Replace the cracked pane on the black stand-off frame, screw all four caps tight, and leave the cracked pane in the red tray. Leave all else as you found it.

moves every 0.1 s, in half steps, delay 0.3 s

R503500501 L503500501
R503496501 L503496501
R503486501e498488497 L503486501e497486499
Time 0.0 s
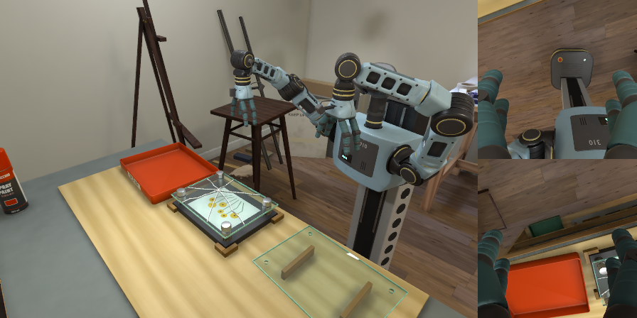C529 R501601522500600500540500408112t519434631i519566631m481566631r481434631e555582563 L571596450500600500460500592111t519566631i519434631m481434631r481566631e640570431

R504470502e499472498 L503470501e497470499
R504452502e498456497 L503454501e496456500
R504438502e501450487 L504438502e495448503
R503432501e503444479 L502432503e493444504
R503436501e500444486 L501436502e495442503
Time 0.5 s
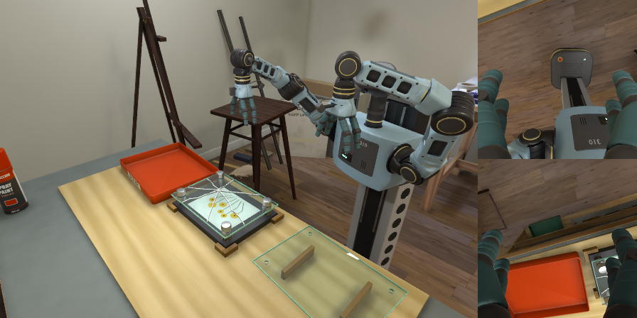C529 R501599522500600500540500408112t519434631i519566631m481566631r481434631e555580563 L571594450500600500460500592111t519566631i519434631m481434631r481566631e640568431

R503438501e502442489 L501438502e495442503
R503442501e500444496 L503442501e496444500
R503444501e498446497 L503442501e497444499
R504444502e498446497 L503442501e497444499
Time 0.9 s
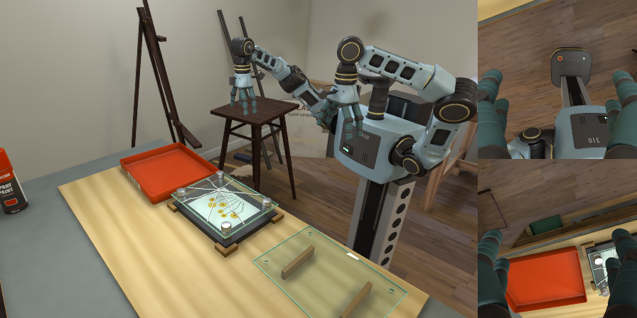C529 R502589522500600500540500408112t519434631i519566631m481566631r481434631e556571561 L571584450500600500460500592111t519566631i519434631m481434631r481566631e639559431

R504446502e497448499 L503446501e497444499
R503444501e498448497 L503446501e497446499
R503444501e498448497 L503446501e497444499
R503448501e495448503 L503448501e499444498
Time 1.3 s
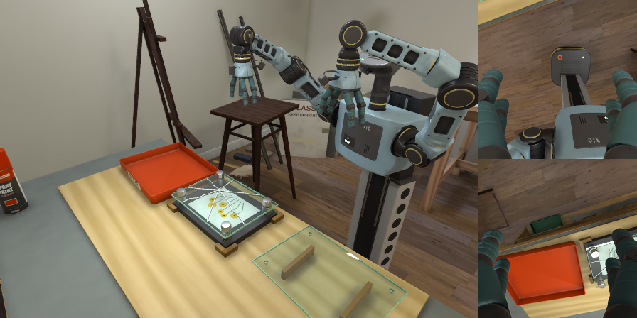C529 R502579522500600500540500408112t519434631i519566631m481566631r481434631e556562561 L571574450500600500460500592111t519566631i519434631m481434631r481566631e639550431

R504456502e493448514 L503456501e501446497
R504472502e494462513 L503470501e501462497
hold
hold
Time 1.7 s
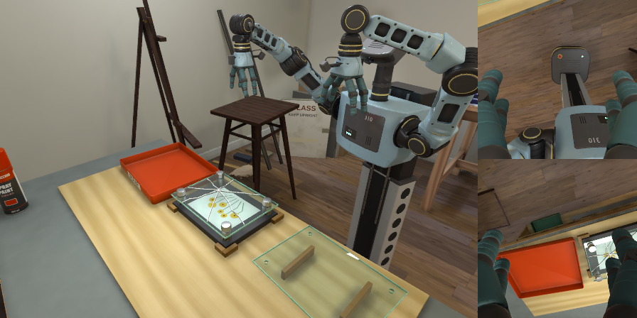C529 R502570522500600500540500408112t519434631i519566631m481566631r481434631e556553561 L571565450500600500460500592111t519566631i519434631m481434631r481566631e639541431

R503496501
hold
hold
hold
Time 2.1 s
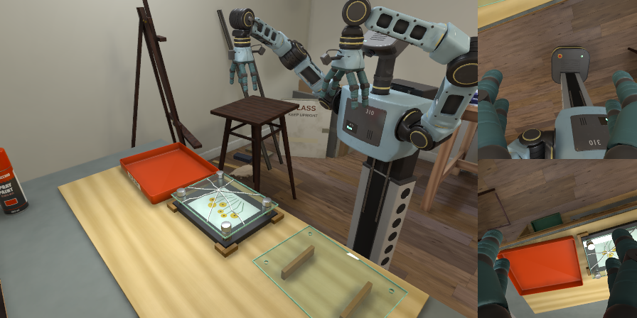C529 R502567522500600500540500408112t519434631i519566631m481566631r481434631e555548563 L571562450500600500460500592111t519566631i519434631m481434631r481566631e640536431

hold
B505497503
B512491507
R497502502 L497500502 B521485512
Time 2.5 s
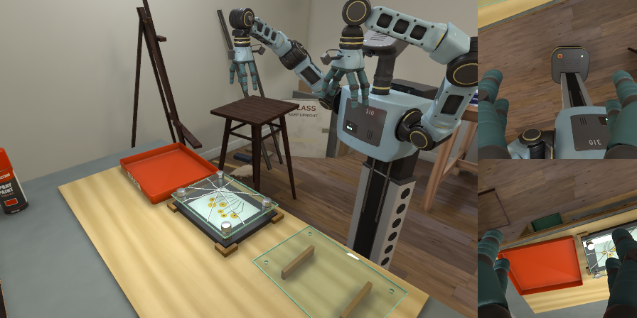C529 R502567522500600500540500408112t519434631i519566631m481566631r481434631e555548563 L571562450500600500460500592111t519566631i519434631m481434631r481566631e640536431

B528480516
B535475519
B541471523
B547468526
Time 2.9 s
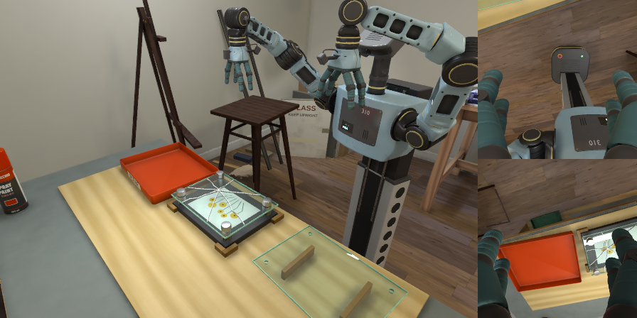C529 R495566519500600500543500410112t519434631i519566631m481566631r481434631e548549562 L567562449500600500457500590111t519566631i519434631m481434631r481566631e636536432

B551466528
B553464529
B554463530
B554463531
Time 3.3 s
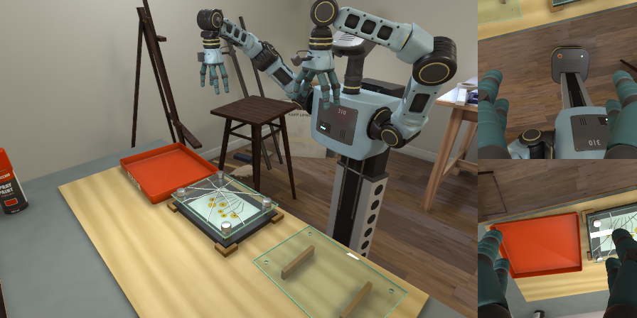C529 R472567513500600500549500413112t519434631i519566631m481566631r481434631e525549559 L549562449500600500451500587111t519566631i519434631m481434631r481566631e620536436

B553464530
B551466528
B548468526
B543471524
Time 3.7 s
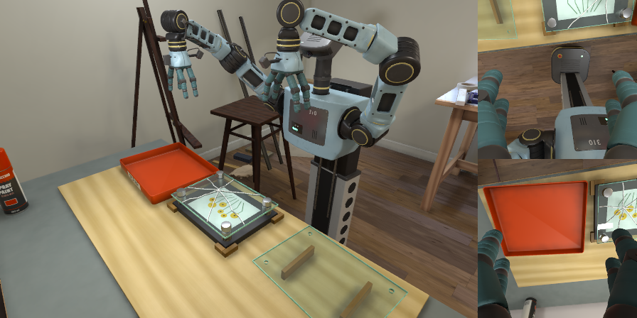C529 R444567502500600500557500418112t519434631i519566631m481566631r481434631e493548553 L527562445500600500443500582111t519566631i519434631m481434631r481566631e601536439

B536474521
B529479517
B522484513
B515490508
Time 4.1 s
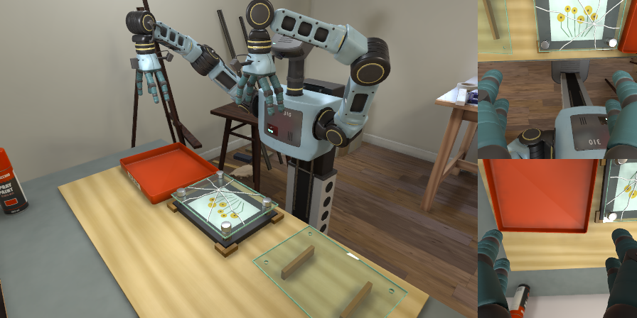C529 R422567490500600500563500423112t519434631i519566631m481566631r481434631e466548545 L509562440500600500437500577111t519566631i519434631m481434631r481566631e583536440

B507495504
hold
hold
hold
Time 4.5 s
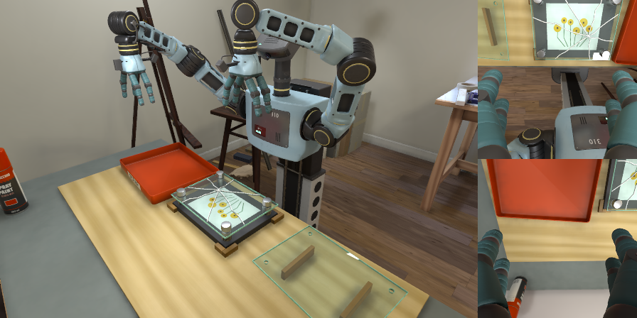C529 R413567485500600500566500425112t519434631i519566631m481566631r481434631e453548541 L502562438500600500434500575111t519566631i519434631m481434631r481566631e574536440

hold
hold
hold
hold
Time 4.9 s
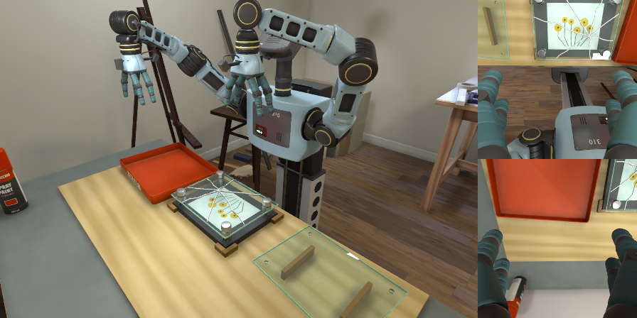C529 R414566485500600500566500425112t519434631i519566631m481566631r481434631e453548540 L503562438500600500434500575111t519566631i519434631m481434631r481566631e573536440

hold
hold
B505499500
B514498500
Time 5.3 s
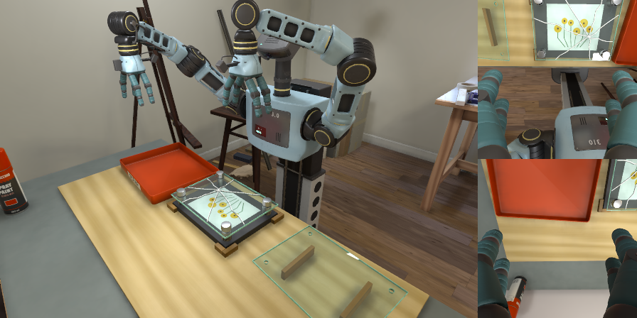C529 R413567485500600500566500425112t519434631i519566631m481566631r481434631e453548540 L502562437500600500434500575111t519566631i519434631m481434631r481566631e573536440

B520498500
B517499500
hold
hold
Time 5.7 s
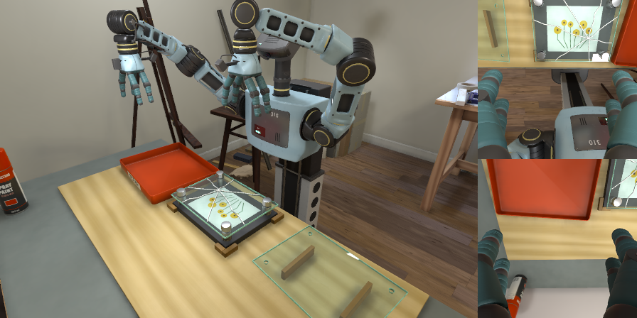C529 R412566483500600500566500425112t519434631i519566631m481566631r481434631e450548538 L500561436500600500434500575111t519566631i519434631m481434631r481566631e571536438

hold
R515494512
hold
hold
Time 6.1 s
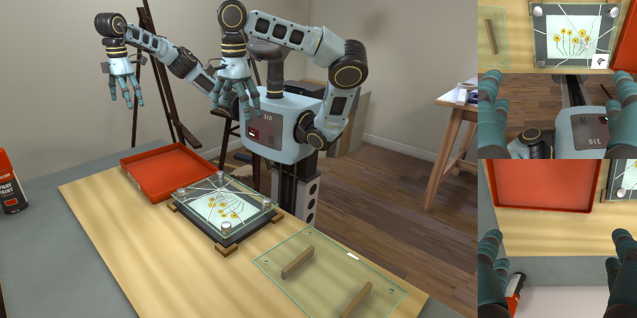C529 R407567480500600500566500425112t519434631i519566631m481566631r481434631e447548536 L496562433500600500434500575111t519566631i519434631m481434631r481566631e568536436

hold
hold
hold
hold
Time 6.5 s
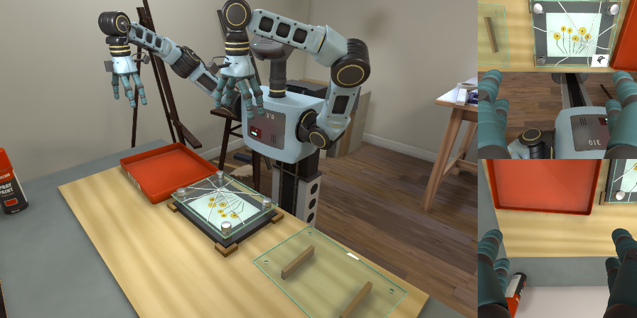C529 R408567480500600500566500425112t519434631i519566631m481566631r481434631e447549536 L496562433500600500434500575111t519566631i519434631m481434631r481566631e567536436

hold
hold
hold
R536528496500498500500t500503500i500497500m500497500r500503500 L499532484500524500500t500497500i500504500m500504500r500496500e500522464
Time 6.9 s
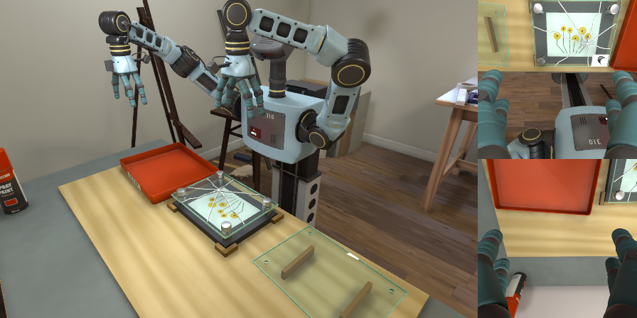C529 R408567481500600500566500425112t519434631i519566631m481566631r481434631e447548536 L497562434500600500434500575111t519566631i519434631m481434631r481566631e568536436

R577554493500494500500t500512500i500488500m500488500r500512500 L501562468500548500500t500488500i500512500m500512500r500488500
R606576491500492500500 L498586453500568500500t500488500i500512500m500512500r500488500
R618584488500492500500t500511500i500489500m500489500r500511500 L496596446500574500500t500489500i500511500m500511500r500489500
R620586487499492498500t500511499i500490499m500490499r500510499 L494600442498576501500t500489500i500511500m500511500r500489500
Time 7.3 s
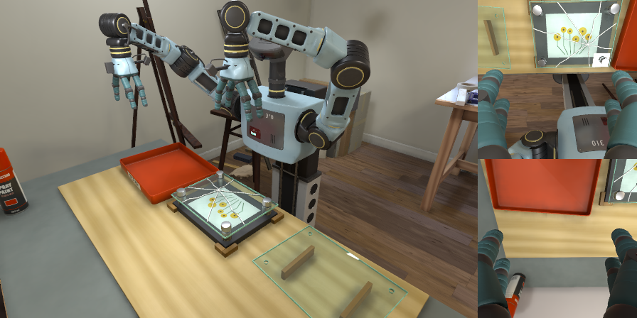C529 R410569480500600500566500425112t519436631i519564631m481564631r481436631e447548537 L496564432500600500439500579111t519564631i519436631m481436631r481564631e568537435

R620588487499492498500t500511500i500489500m500489500r500511500 L492602443499578503500t500489500i500511500m500511500r500489500
R618588488499492498500t500511500i500489500m500489500r500511500 L490602444501578502500t500489500i500511500m500511500r500489500e503550450
R619588489499490498500t500505500i500495500m500495500r500505500 L490600444500578500500t500497500i500505500m500505500r500495500e499548455
R621588488499490498500t500504500i500496500m500496500r500504500 L489600445498576501500t500485499i500524498m500524498r500476498e496548460
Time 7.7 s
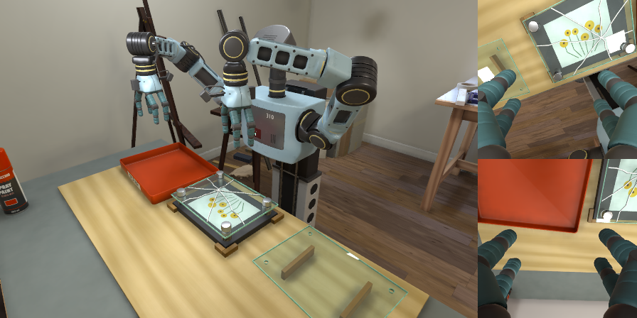C529 R428583478499600500570501428083t519451631i519550631m481550631r481450631e445546550 L495580423501600500475500597082t519549631i519450631m481450631r481550631e569544424

R620588487499490498500t500503500i500496500m500496500r500504500 L487600444498578501500t500496500i500506500m500506500r500494500e492548462
R618590488501492497500t500512499i500481498m500481498r500519498 L486600445498578501500t500482497i500525495m500525495r500475495
R617590486501492497500t500505500i500493500m500493500r500507500 L484600446498578501500t500505500i500492500m500492500r500508500
R616590487499492498500t500498500i500501500m500501500r500499500 L483600449500578500500
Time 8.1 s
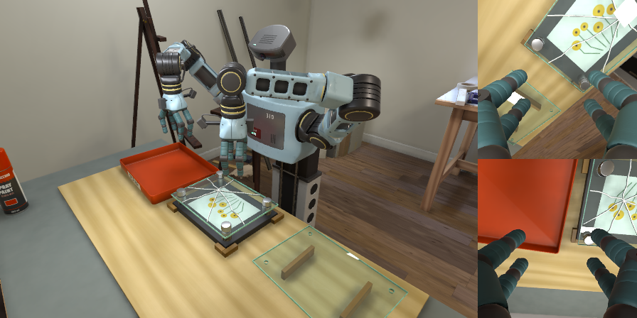C529 R447597476499600500573501432067t519459631i519543631m481543631r481457631e446545552 L493596414500600500519500598055t519536631i519465631m481465631r481535631e569552416

R611590488499492498500e522494450 L482598454500578500500
R590596492499492498500t500495500i500506500m500506500r500494500e517500449 L484594465498578501500
R564598496499492498500e509508451 L488586477499572503500
R538574499e502510466 L492562488499552503500r500501500
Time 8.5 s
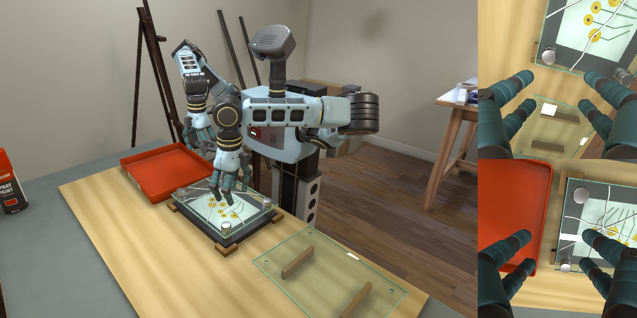C529 R465611473499600501576501435056t519464631i519535631m481535631r481465631e448544547 L490613405501600500559499581056t519537631i519465631m481465631r481535631e567561410

R518542502498496497500e499508479 L496534498498530501500
hold
R502504503499498498500
hold
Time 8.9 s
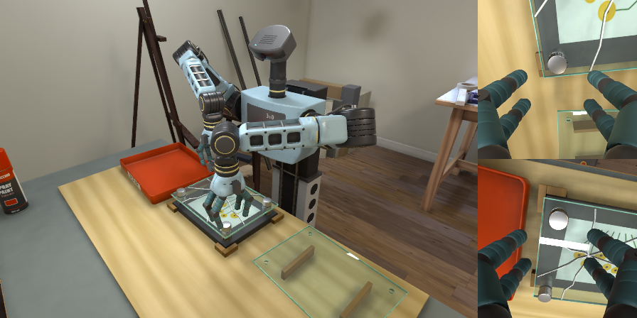C529 R475625472499600500579501438063t519460631i519539631m481539631r481461631e450544540 L489626400500600501584500555062t519539631i519460631m481460631r481539631e565567407

L501498502
R499500503
R498508504500508500500t500512500i500488500m500488500r500512500 L498508501500510500500t500488500i500512500m500512500r500488500
R497524507500522500500 L497522499500530500500
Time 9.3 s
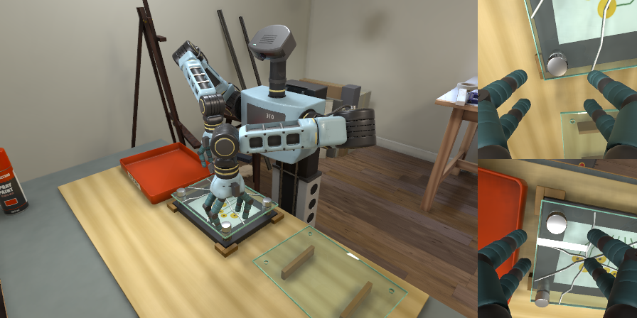C529 R476627472500600500579500439063t519460631i519539631m481539631r481461631e450544539 L488627401500600500585500552062t519539631i519460631m481460631r481539631e565568407

R495536508500534500500t500512500i500488500m500488500r500512500 L494534499500546500500t500488500i500512500m500512500r500488500
R495540508500542500500t500504499i500493499m500493499r500507499 L493536497500558500500t500497499i500505499m500505499r500495499e490516495
R495536508500538500500t500503500i500497500m500497500r500503500 L494536499500550500500t500491498i500514497m500514497r500486497e488512496
R497532507t500506499i500491498m500491498r500509498 L496530500500534500500t500497499i500505499m500505499r500495499
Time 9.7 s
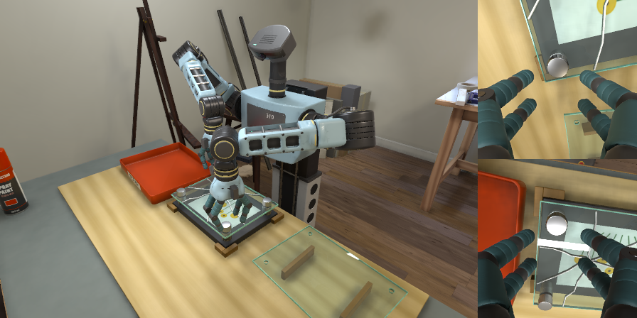C529 R475629472500600500575500434044t519470631i519531631m481531631r481469631e450544539 L488629400500600500590500544044t519529631i519469631m481469631r481531631e565569406

R499524506498512501500t500500501i500499500m500499500r500501500 L499524503t500491498i500513497m500513497r500488497
Rt500499500 Lt500503501i500496501m500496501r500504501
Ri500503501m500503501r500497501 Li500495501
Lt500505502i500493502r500507502
